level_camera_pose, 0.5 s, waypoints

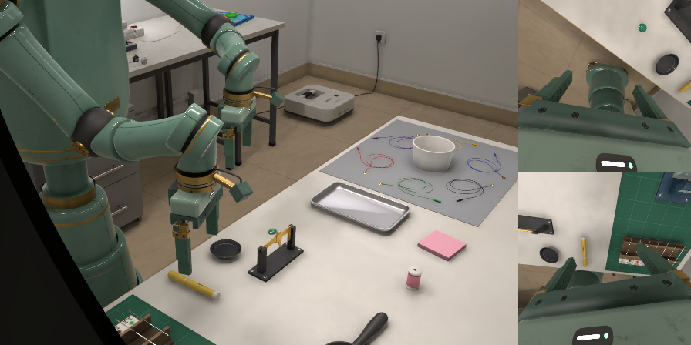R -92 583 828, 0 100 0, -30 0 -96, 110. L -38 603 1239, 0 100 0, -29 0 -96, 110. Camera 756, 1 47 88, 100 -1 0
R477646457500600500470500404110 L490651560500600500471500404110

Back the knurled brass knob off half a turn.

R477657457500600500470500404110 L490662560
